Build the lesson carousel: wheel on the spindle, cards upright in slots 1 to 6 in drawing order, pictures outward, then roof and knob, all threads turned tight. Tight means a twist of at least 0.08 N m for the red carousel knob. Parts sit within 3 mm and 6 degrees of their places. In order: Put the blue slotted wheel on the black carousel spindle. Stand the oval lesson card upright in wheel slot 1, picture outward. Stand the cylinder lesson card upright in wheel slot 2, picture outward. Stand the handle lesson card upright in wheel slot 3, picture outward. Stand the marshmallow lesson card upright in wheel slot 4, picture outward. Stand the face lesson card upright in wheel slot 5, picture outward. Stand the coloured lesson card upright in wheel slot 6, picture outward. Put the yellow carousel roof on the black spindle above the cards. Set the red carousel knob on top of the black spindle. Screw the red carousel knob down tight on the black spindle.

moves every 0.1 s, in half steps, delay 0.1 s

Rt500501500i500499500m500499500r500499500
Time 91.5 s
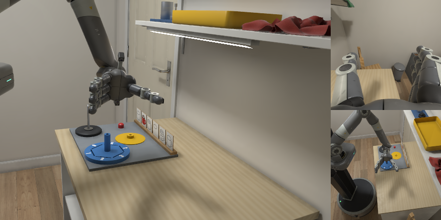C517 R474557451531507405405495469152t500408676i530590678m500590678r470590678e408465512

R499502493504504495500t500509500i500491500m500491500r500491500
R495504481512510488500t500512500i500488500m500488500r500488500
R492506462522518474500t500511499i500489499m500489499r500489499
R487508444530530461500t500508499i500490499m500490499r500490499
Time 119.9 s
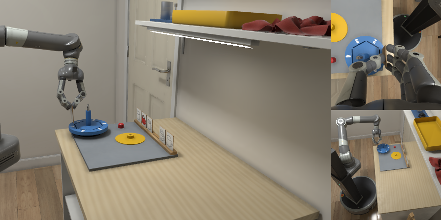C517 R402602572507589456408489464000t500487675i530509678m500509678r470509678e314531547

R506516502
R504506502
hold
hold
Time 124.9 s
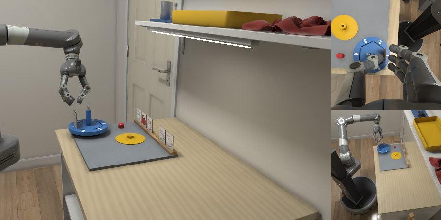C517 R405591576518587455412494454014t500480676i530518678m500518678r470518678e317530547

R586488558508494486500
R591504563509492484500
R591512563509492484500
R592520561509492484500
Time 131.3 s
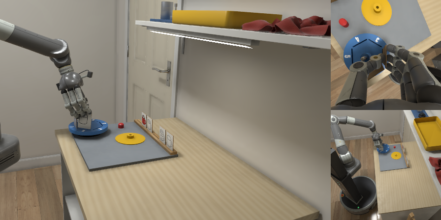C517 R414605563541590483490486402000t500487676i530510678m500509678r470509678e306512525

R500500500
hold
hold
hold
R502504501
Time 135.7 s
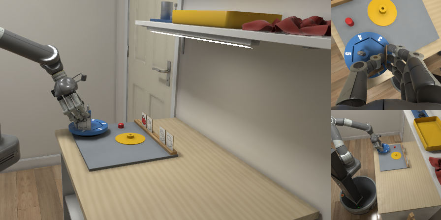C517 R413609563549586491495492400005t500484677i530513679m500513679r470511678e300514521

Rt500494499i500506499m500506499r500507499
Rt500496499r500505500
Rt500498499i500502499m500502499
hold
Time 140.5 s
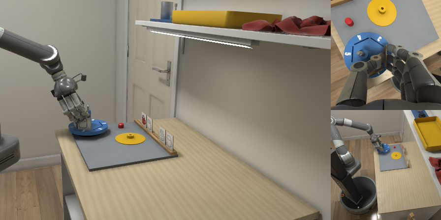C517 R413609563549586491495492400000t500488676i530511678m500510679r470510678e300514521

Rt500506498i500497499m500495499r500498500
Rm500495499r500498500
hold
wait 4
R501500503
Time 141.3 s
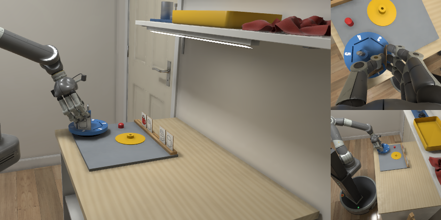C517 R413609563549586491495492400000t500488676i530510678m500510679r470509678e300514521

hold
hold
hold
Rt500503499i500499500m500498499r500499500
Rt500501500i500499500m500499500r500499500
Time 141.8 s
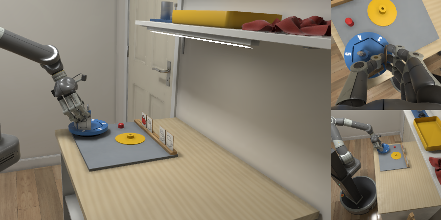C517 R413609563549586491495492400002t500486677i530511679m500511679r470510678e300514521

Rt500498500i500502500m500502500r500502500
Rt500497500i500503500m500503500r500503500
Rt500496500i500505500m500504500r500505500
Rt500494500i500506500m500507500r500507500
Rt500495499m500505499r500505500
Rt500497499m500503499
hold
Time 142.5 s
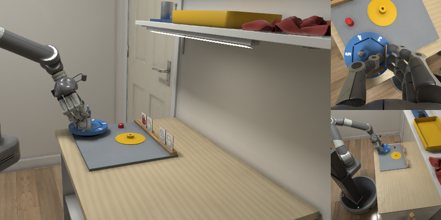C517 R413609563549586491495492400013t500481676i530517678m500517679r470516678e300514521

hold
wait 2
R501500494
R500500489
R499500493
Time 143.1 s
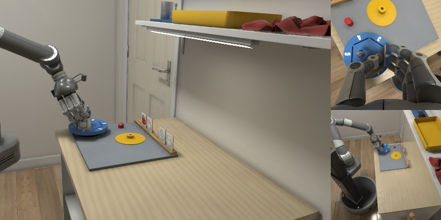C517 R413609562549586491495492400014t500481676i530517679m500517678r470517678e300513520

R499500497
R501500498
hold
R501500498
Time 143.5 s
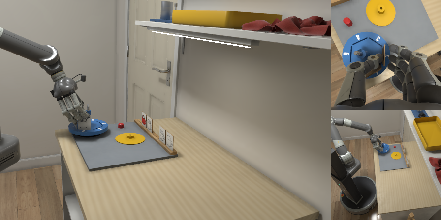C517 R413609561549586491495492400014t500481676i530517679m500517678r470517678e300513520

hold
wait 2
R499500502
R500500504
R500500504
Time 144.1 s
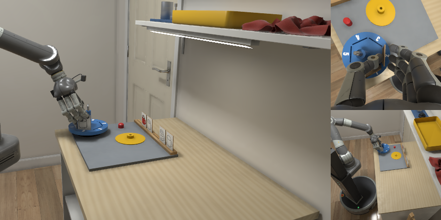C517 R413609562549586491495492400014t500481676i530517679m500517678r470517678e300513520

hold
hold
R500500504t500504500i500495500m500495500r500496500
R501500507t500505500i500494500m500494500r500495500
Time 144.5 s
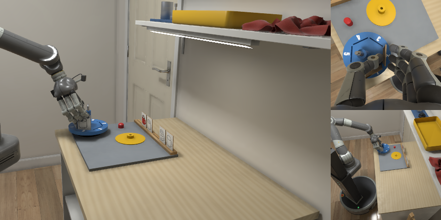C517 R413609563549586491495492400010t500482676i530515679m500516678r470515678e300514520

Rt500505500i500494500r500495500
Rt500505500i500494500m500494500r500495500
Rt500505500i500494500m500494500r500495500
Rt500505500r500495500
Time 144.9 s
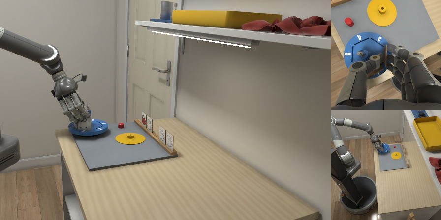C517 R413609563549586491495492400000t500486676i530510679m500510679r470510678e300514521

Rt500502499i500498499m500499499r500500499
hold
Rt500502498
hold
R499500497
hold
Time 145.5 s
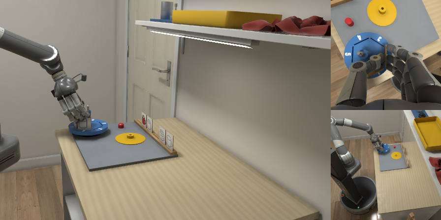C517 R413609563549586491495492400000t500486676i530509679m500510678r470510677e300514521

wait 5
Rt500501499i500499499
Rt500500501i500499500m500499500
Rt500498500i500502500m500502500r500502500
Rt500497500i500503500m500503500r500503500
Rt500496500i500505500m500505500r500505500
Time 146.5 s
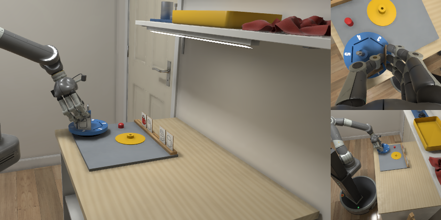C517 R413609562549586491495492400003t500485676i530510679m500511678r470511677e300514521

Rt500496500i500507500m500506500
Rr500504501
Ri500503500
hold
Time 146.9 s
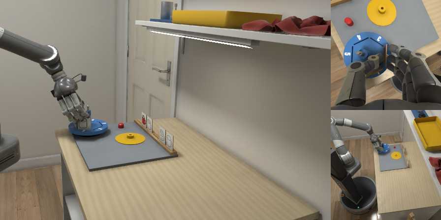C517 R413609562549586491495492400013t500481676i530517679m500517678r470516678e300514521

Rr500501500
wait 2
R500478500
R500452500
R501432498
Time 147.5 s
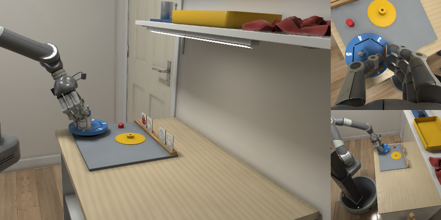C517 R412602562549586491495492400013t500481676i530517679m500517678r470517678e299512518

R507424499500502500500t500499500i500501500m500501500r500501500e505480474
R534432491503510499500e521482496
R565450480504520500500r500501500e535490526
R592476474505528498500e552498552
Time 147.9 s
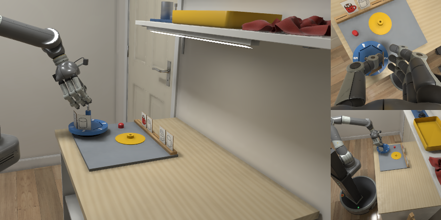C517 R422589559549587488485495401015t500480676i530518679m500518678r470518678e304509517

R607498469508534497500e563506566
R612512467510534496500e572512570
R613516465509534493500e577516570
R612518467509534493500
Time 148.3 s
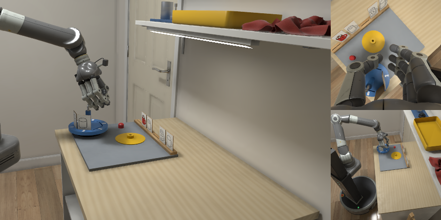C517 R444591552547586482462501408015t500480676i530518679m500518678r470518678e320511533

R611518469512532492500
R612520467510532491500
R610518466510534491500
R612520467511534489500
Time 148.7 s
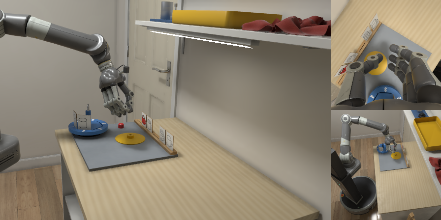C517 R472595544546585475437511423015t500480676i530518679m500518678r470518678e341518546

R612520467511532489500
R611520469509532489500
R609522473509530489500
R598528485508522492500e594542514
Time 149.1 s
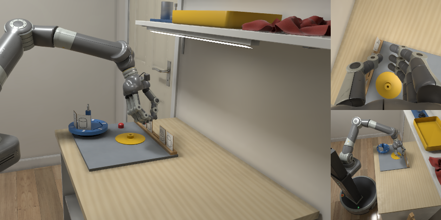C517 R493599537545584470423520440015t500480676i530518679m500518678r470518678e364529554

R583530498505514493500
R561528511
R537524516502502496500
R518512510
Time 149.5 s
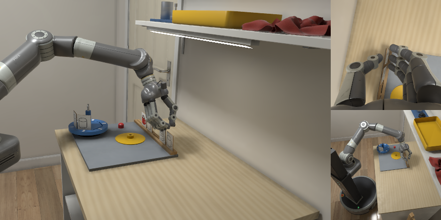C517 R508606538545583468419523446015t500480676i530518679m500518678r470518678e378537555

R505504504
hold
hold
R500520500t500501500i500499500m500499500r500499500
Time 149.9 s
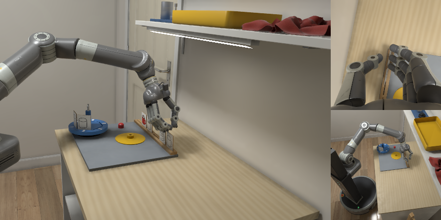C517 R508606538546583468419524446015t500480676i530518679m500518678r470518678e379537556

R500542500t500505500i500495500m500495500r500496500
R500548500t500506500i500494500m500494500r500495500
R498540499t500506500i500494500m500494500r500495500
R497522501502498501500t500506500i500493500m500494500r500495500
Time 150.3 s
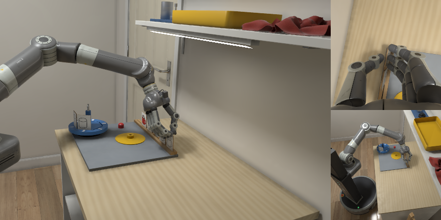C517 R508616538545583468419523446004t500485676i530512679m500512678r470513678e379541557

Rt500506500i500494500m500494500r500495500
Rt500501499i500498499m500498499r500495500
Rt500503498i500497498m500498498r500499499
Rt500507497i500496498m500497498r500499499
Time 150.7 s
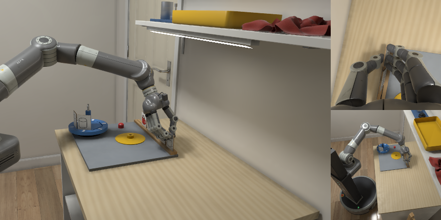C517 R508616539545584469419523446001t500486676i530510679m500510678r470510678e379541557

Rt500509497r500499499
R501496498t500508497r500498499
R501478498i500495498m500496499
R498458499500498500500
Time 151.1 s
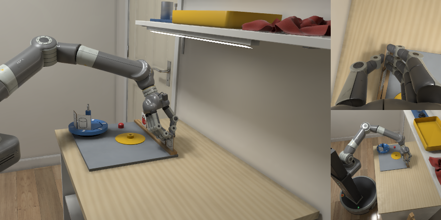C517 R508614538545584469419523446000t500487676i530510679m500511678r470511678e379540557

R483448493498490504500
R466448483494478508500
R441452475493462512500i500497499r500496499e446424468
R419460470490448518500e430424466
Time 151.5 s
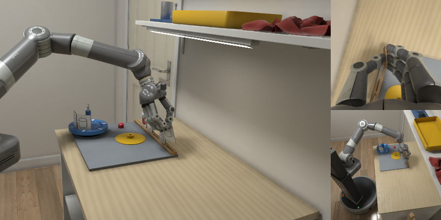C517 R500603535546585474429517432000t500488676i530509678m500510678r470511678e371527552

R405470488490440519500e421422456
R398480515488434519500
R395486538487432516500
R396490551490432513500
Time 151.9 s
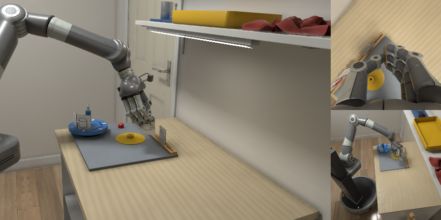C517 R478598538544589489470503405000t500488676i530509678m500510678r470511678e353509538

R400494557489434511500
R399494559491434507500
R398494561491432505500
R400494557493432501500
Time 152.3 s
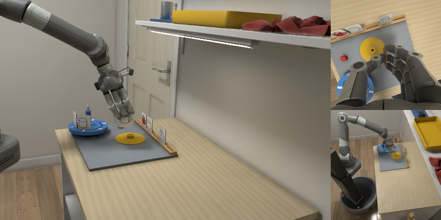C517 R453596553540591507529495404000t500488676i530509678m500510678r470511678e341495519

R402498556492432499500
R405504555493432497500
R417512547494436493500
R437522536497444492500
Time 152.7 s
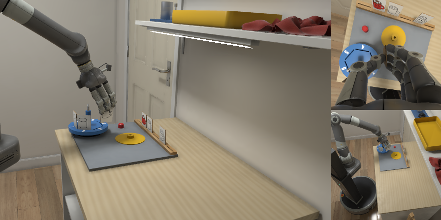C517 R433598565537590522571487431000t500488676i530509678m500510678r470511678e338487500

R459528526498462495500
R479528513499482497500
R491520505500492500500
hold
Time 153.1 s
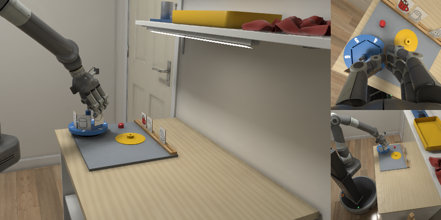C517 R428603568536590526580485442000t500488676i530509678m500510678r470511678e341486497

hold
hold
R497502501
R497508501499504506500
